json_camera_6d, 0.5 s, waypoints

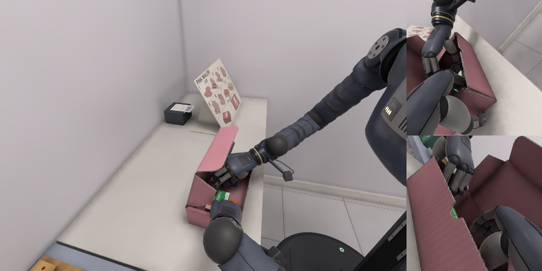R 61 163 652, -55 68 48, -74 -14 -66, 42, tips 15 18 125, 21 75 125, 4 75 125, -12 75 122, -27 78 109. L 60 258 544, -13 71 69, -34 62 -70, 31, tips 15 -25 125, 21 -72 125, 4 -70 126, -12 -71 121, -28 -72 109. Base. Camera 543, -4 -83 -56
{"right": {"position": [0.061, 0.163, 0.652], "rotation": [0.386, 0.715, -0.582, -0.739, -0.138, -0.660], "gripper": 0.042, "thumb": [0.015, 0.018, 0.125], "index": [0.021, 0.075, 0.125], "middle": [0.004, 0.075, 0.125], "ring": [-0.012, 0.075, 0.122], "little": [-0.027, 0.078, 0.109]}, "left": {"position": [0.060, 0.258, 0.544], "rotation": [0.930, 0.330, -0.161, -0.343, 0.623, -0.703], "gripper": 0.031, "thumb": [0.015, -0.025, 0.125], "index": [0.021, -0.072, 0.125], "middle": [0.004, -0.070, 0.126], "ring": [-0.012, -0.071, 0.121], "little": [-0.028, -0.072, 0.109]}, "base": [0.000, 0.000, 0.000]}

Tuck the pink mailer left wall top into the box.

{"right": {"position": [0.061, 0.163, 0.651], "rotation": [0.386, 0.716, -0.582, -0.739, -0.138, -0.660], "gripper": 0.043, "thumb": [0.015, 0.018, 0.124], "index": [0.021, 0.076, 0.125], "middle": [0.004, 0.076, 0.125], "ring": [-0.012, 0.075, 0.122], "little": [-0.027, 0.078, 0.109]}, "left": {"position": [0.050, 0.257, 0.544], "rotation": [0.950, 0.256, -0.179, -0.312, 0.786, -0.533], "gripper": 0.023, "thumb": [0.015, -0.033, 0.123], "index": [0.021, -0.071, 0.125], "middle": [0.004, -0.067, 0.125], "ring": [-0.012, -0.067, 0.122], "little": [-0.028, -0.066, 0.109]}, "base": [0.000, 0.000, 0.000]}
